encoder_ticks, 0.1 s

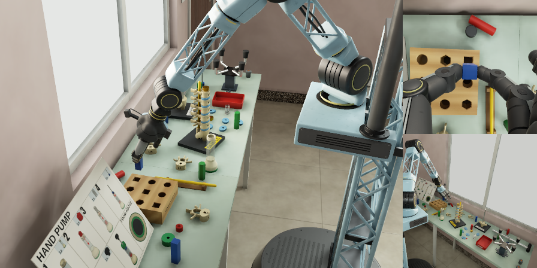R joints -56 41 -25 111 5 12 119, 672 361 968, 41 -1 -91, 7 -100 4, 15, tips 0 -21 175, 30 94 176, 0 18 176, -30 94 176. Torso joints 588. Camera 52 1510 1815, 28 -81 -51, -94 -33 2
1415,2515,1762,3309,2107,2186,3405,15,0,-21,175,30,94,176,0,18,176,-30,94,176,588

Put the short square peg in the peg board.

1432,2521,1770,3292,2108,2190,3395,1,0,0,166,30,94,176,0,-14,161,-30,94,176,588
